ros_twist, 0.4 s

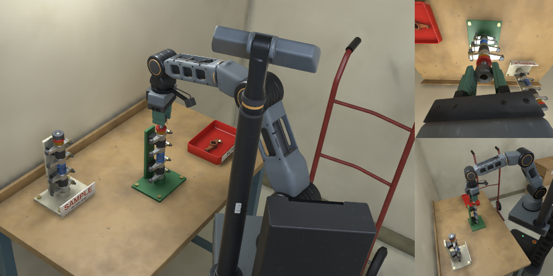R 379 380 273, 0 0 -100, -94 35 0, 32. Base. Camera -984 293 1202, 81 -4 -59, 2 -100 8

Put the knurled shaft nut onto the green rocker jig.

twist: {linear: {x: 0.000, y: -0.002, z: -0.013}, angular: {x: 0.00, y: 0.00, z: 0.00}}
gripper: {position: 0.001}
cmd_vel: {linear: {x: 0.000, y: 0.000}, angular: {z: 0.000}}
